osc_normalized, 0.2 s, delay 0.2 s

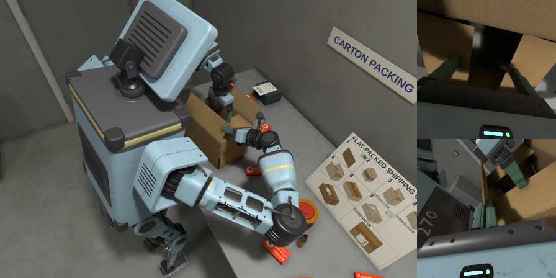R 336 -92 250, -22 93 -29, 86 4 -52, 3. L 406 28 202, 1 0 -100, 1 -100 0, 110. Base. Camera -187 -649 1066, 40 51 -76, 80 -60 2

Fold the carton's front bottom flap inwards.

[0.040, -0.003, -0.060, -0.012, 0.267, 0.002, 0.99, 0.000, 0.000, 0.000, 0.000, 0.000, 0.000, -1.00, 0.000, 0.000, 0.000]
